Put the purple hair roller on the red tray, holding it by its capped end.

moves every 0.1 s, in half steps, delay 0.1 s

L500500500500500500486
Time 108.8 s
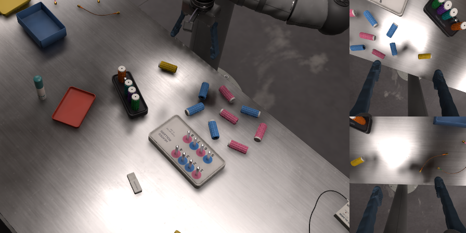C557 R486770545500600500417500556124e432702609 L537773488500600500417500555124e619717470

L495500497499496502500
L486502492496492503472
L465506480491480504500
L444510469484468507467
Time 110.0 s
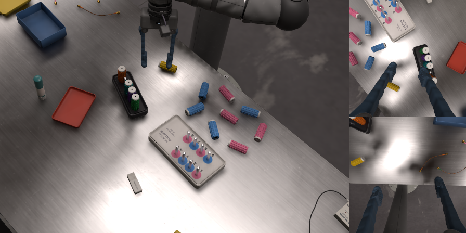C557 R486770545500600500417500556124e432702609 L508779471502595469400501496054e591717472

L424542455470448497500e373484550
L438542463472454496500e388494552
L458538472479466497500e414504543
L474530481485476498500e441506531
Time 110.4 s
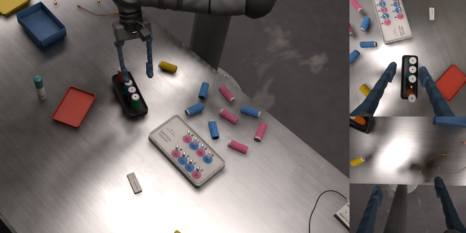C557 R486770545500600500417500556124e432702609 L496786464516589458406501467054e570716480

L485518489489486499500
hold
hold
L501502498500500500500
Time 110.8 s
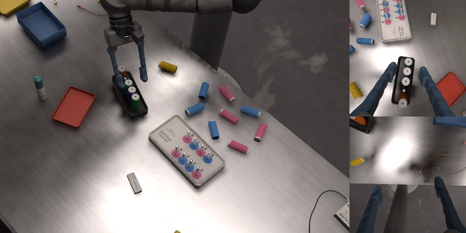C557 R486770545500600500417500556124e432702609 L493789462521586454409500459054e562716484

hold
hold
hold
L500502500
L498516499
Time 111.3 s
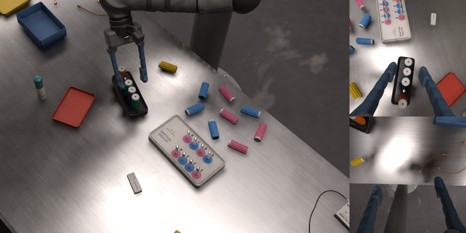C557 R486770545500600500417500556124e432702609 L494790462520587454409500459054e562717484

L497532496
L499550497500498500500
L498556499
L500548500
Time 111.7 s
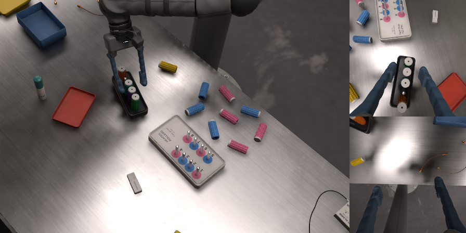C557 R486770545500600500417500556124e432702609 L493795462521587455409500459054e561719484

L500536500
hold
hold
hold
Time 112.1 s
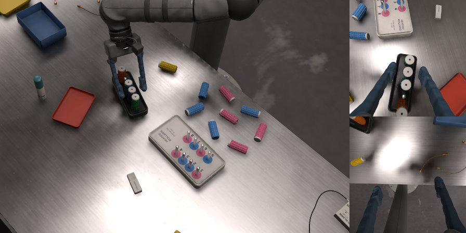C557 R486770545500600500417500556124e432702609 L493801462521587455409500458054e560723484

L500500500500500500460
L500502500500500500460
L500502500500500500460
L499502502500500500460
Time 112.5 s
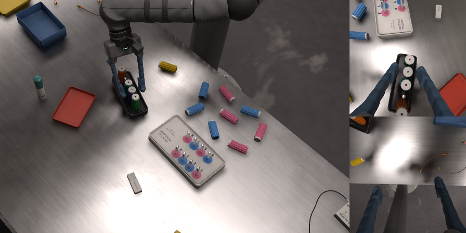C557 R486770545500600500417500556124e432702609 L493801462521587454409500458033e560724484

L500500500500500500476
hold
L500500500
hold
hold
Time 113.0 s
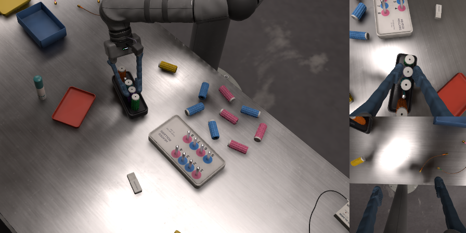C557 R486770545500600500417500556124e432702609 L493801462521587454409500458023e560724484

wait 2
L500492500
L500480500
L500458500
L500438500
L498422499
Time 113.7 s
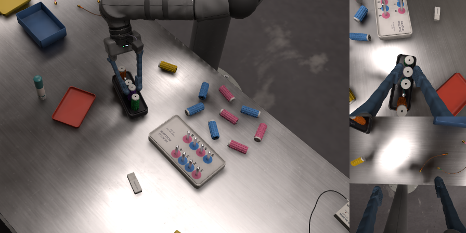C557 R486770545500600500417500556124e432702609 L493798462521587454409500458023e561722484

L494416499500502500500
L471422495500512500500
L441434490500522500500
L410454484501532498500
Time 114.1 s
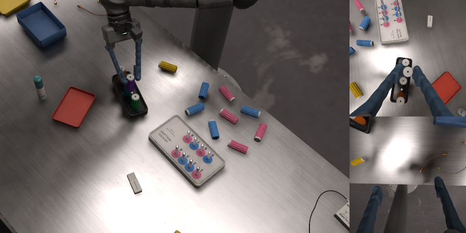C557 R486770545500600500417500556124e432702609 L491784461519587454408500462023e561713485

L391472478500540500500
L384488478499544502500
L382502477499548502500
L385520479497548501500
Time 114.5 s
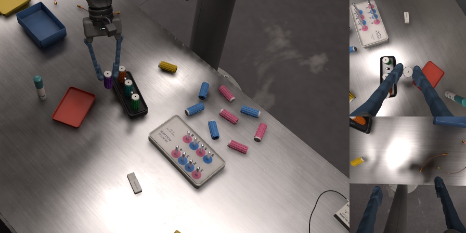C557 R486770545500600500417500556124e432702609 L474779458510587452402501482023e552712492

L394542480497550501500
L410568484496548503500
L432588487498544503500
L454592492498536503500
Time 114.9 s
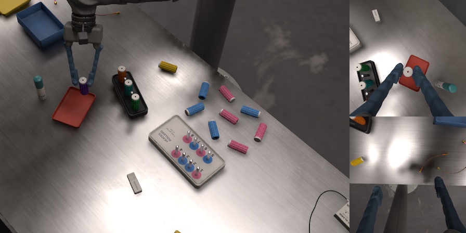C557 R486770545500600500417500556124e432702609 L457786455496587451400501509023e542720501

L472584496499530502500
L488564498499520502500
L494544499500512500500
L498526499502506501500
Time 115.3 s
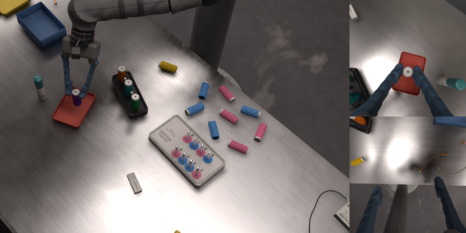C557 R486770545500600500417500556124e432702609 L452799455488586451403500525023e541729501

hold
hold
hold
hold
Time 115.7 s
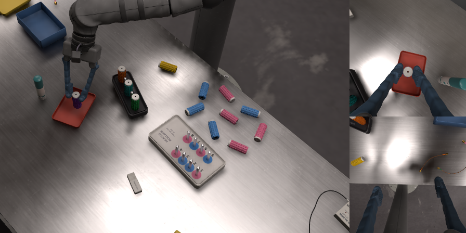C557 R486770545500600500417500556124e432702609 L452801455487587452404500527023e542731501

L500510500
L500518500
L500522500
L500520500
L500516500
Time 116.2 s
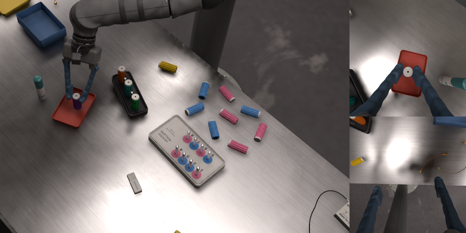C557 R486770545500600500417500556124e432702609 L452804455487587452404500526023e542732501

L500512500
L500508500
hold
hold
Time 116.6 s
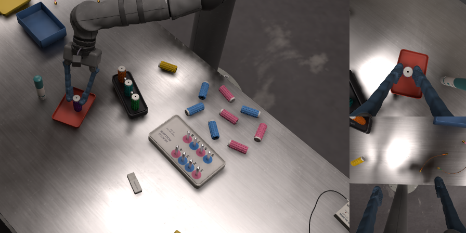C557 R486770545500600500417500556124e432702609 L452806454487587452404500526023e541734501

L500504500500500500531
hold
hold
hold
hold
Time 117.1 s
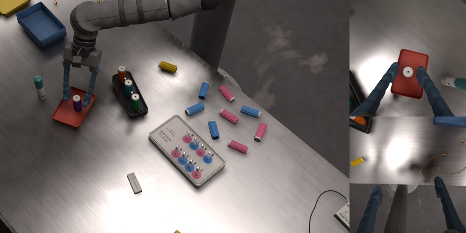C557 R486770545500600500417500556124e432702609 L452806454487587452404500526054e541734502

L499498502
L499494502
L500482500
L502464501
L502442501e510470487
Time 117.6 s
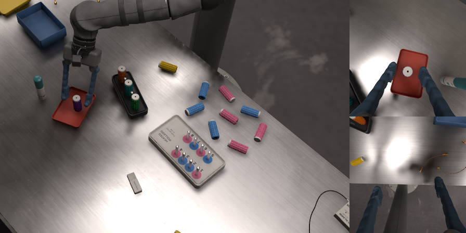C557 R486770545500600500417500556124e432702609 L452805455487587452404500527054e541733501

L507422504
L514412508
L524412514
L536420522
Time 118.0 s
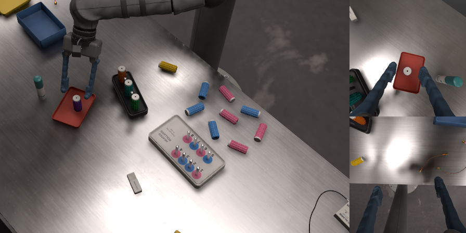C557 R486770545500600500417500556124e432702609 L453794455486587452404500527054e544727498

L540436527
L536456525
L527474517
hold
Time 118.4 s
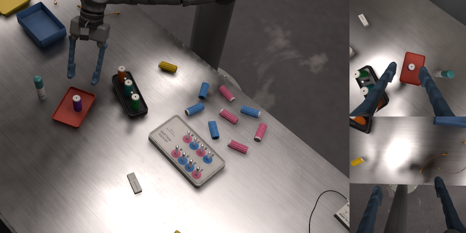C557 R486770545500600500417500556124e432702609 L458783459486586452404499527054e551717492

hold
hold
hold
hold
